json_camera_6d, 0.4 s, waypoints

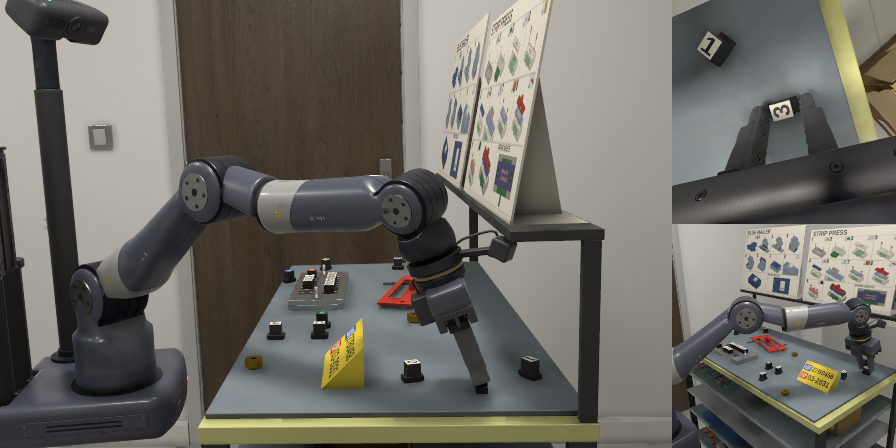R 176 179 821, 38 92 10, -11 15 -98, 31. Base. Camera 342, -4 -99 -15
{"arm": {"position": [0.176, 0.179, 0.821], "rotation": [0.920, -0.359, -0.157, -0.108, 0.151, -0.983], "gripper": 0.031}, "base": [0.000, 0.000, 0.000]}

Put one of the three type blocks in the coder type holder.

{"arm": {"position": [0.176, 0.182, 0.823], "rotation": [0.920, -0.359, -0.157, -0.108, 0.152, -0.982], "gripper": 0.031}, "base": [0.000, 0.000, 0.000]}
